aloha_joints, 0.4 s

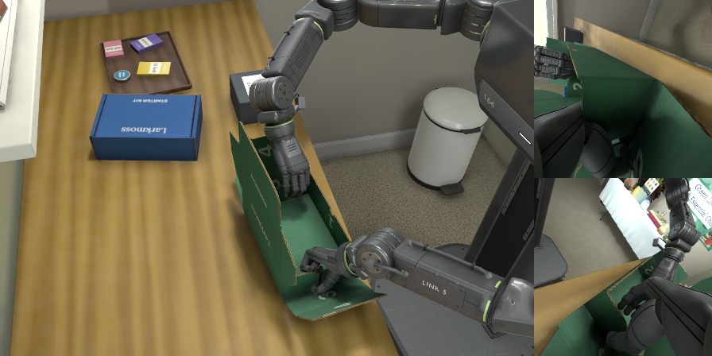R joints 82 42 -96 86 116 -60 -72, 522 -126 59, 9 -3 -100, -24 97 -5, 33, tips 12 17 104, 18 62 105, 4 62 105, -10 63 102, -23 64 92. L joints 69 41 -91 97 58 -37 -38, 570 96 7, 58 14 -80, -1 99 17, 0, tips 12 -27 92, 17 -38 87, 5 -38 53, -9 -37 47, -18 -35 43. Torso joints 707. Base. Camera 857 609 958, -24 -63 -74, -94 34 1
[1.200, 0.719, -1.586, 1.698, 1.011, -0.643, -0.659, 0.00, 0.012, -0.027, 0.092, 0.017, -0.038, 0.087, 0.005, -0.038, 0.053, -0.009, -0.037, 0.047, -0.018, -0.035, 0.043, 1.439, 0.727, -1.673, 1.495, 2.025, -1.047, -1.260, 0.40, 0.012, 0.017, 0.104, 0.018, 0.062, 0.105, 0.004, 0.062, 0.105, -0.010, 0.063, 0.102, -0.023, 0.064, 0.092, 0.707, 0.000, 0.000, 0.000]

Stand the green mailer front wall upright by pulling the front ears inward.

[1.187, 0.719, -1.587, 1.697, 0.974, -0.628, -0.651, 0.00, 0.014, -0.049, 0.079, 0.020, -0.025, 0.075, 0.005, -0.038, 0.053, -0.009, -0.037, 0.047, -0.018, -0.035, 0.042, 1.511, 0.818, -1.670, 1.635, 1.968, -0.968, -0.956, 0.68, 0.012, 0.003, 0.104, 0.018, 0.076, 0.105, 0.004, 0.076, 0.105, -0.010, 0.076, 0.102, -0.023, 0.077, 0.091, 0.706, 0.000, 0.000, 0.000]
